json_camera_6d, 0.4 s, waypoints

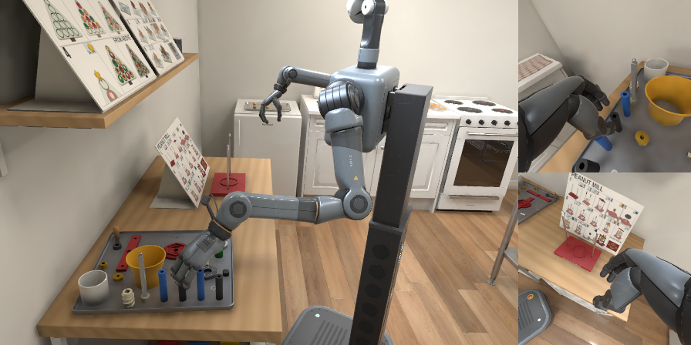R 63 -249 1754, 18 97 13, -98 18 4, 40, tips 17 18 124, 26 75 125, 6 75 124, -15 75 121. L -193 262 981, -36 77 53, 51 -32 80, 34, tips 17 -21 124, 26 -72 125, 6 -72 124, -15 -72 121. Base. Camera 739, 3 -92 -40
{"right": {"position": [0.063, -0.249, 1.754], "rotation": [-0.015, 0.133, -0.991, -0.983, 0.180, 0.039], "gripper": 0.040, "thumb": [0.017, 0.018, 0.124], "index": [0.026, 0.075, 0.125], "middle": [0.006, 0.075, 0.124], "ring": [-0.015, 0.075, 0.121]}, "left": {"position": [-0.193, 0.262, 0.981], "rotation": [-0.785, -0.554, 0.279, 0.508, -0.316, 0.801], "gripper": 0.034, "thumb": [0.017, -0.021, 0.124], "index": [0.026, -0.072, 0.125], "middle": [0.006, -0.072, 0.124], "ring": [-0.015, -0.072, 0.121]}, "base": [0.000, 0.000, 0.000]}

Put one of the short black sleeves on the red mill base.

{"right": {"position": [0.063, -0.249, 1.753], "rotation": [-0.017, 0.140, -0.990, -0.982, 0.182, 0.043], "gripper": 0.039, "thumb": [0.017, 0.018, 0.124], "index": [0.026, 0.075, 0.125], "middle": [0.006, 0.074, 0.124], "ring": [-0.015, 0.076, 0.121]}, "left": {"position": [-0.205, 0.279, 0.997], "rotation": [-0.786, -0.552, 0.277, 0.509, -0.324, 0.797], "gripper": 0.034, "thumb": [0.017, -0.021, 0.124], "index": [0.026, -0.072, 0.125], "middle": [0.006, -0.072, 0.125], "ring": [-0.015, -0.072, 0.121]}, "base": [0.000, 0.000, 0.000]}
